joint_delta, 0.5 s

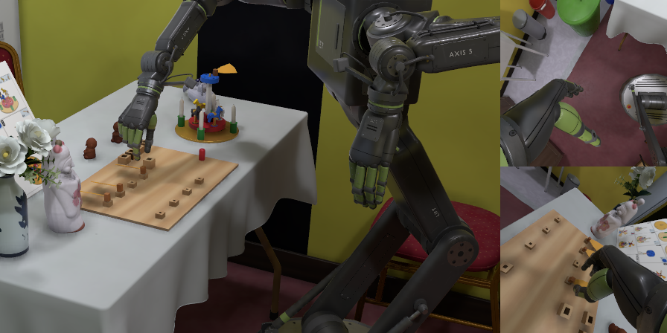R joints 84 51 -119 94 -82 21 158, 482 -202 818, 0 0 -100, 58 81 0, 21, tips 15 22 124, 15 72 125, 7 44 74, -10 40 66, -22 39 59. L joints 65 132 -69 137 101 -77 41, 142 430 1029, -47 -32 -82, -68 -47 57, 96, tips 15 12 123, 21 -106 124, 4 -106 125, -13 -107 122, -28 -104 102. Torso joints 451. Base. Camera 721 1685 1635, -24 -88 -41, -97 24 6

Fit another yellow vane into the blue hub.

R480490506482497489493501t500500500i500500500m500500500r500500500l500500500 L500500498500499501500500 T501 B500500500
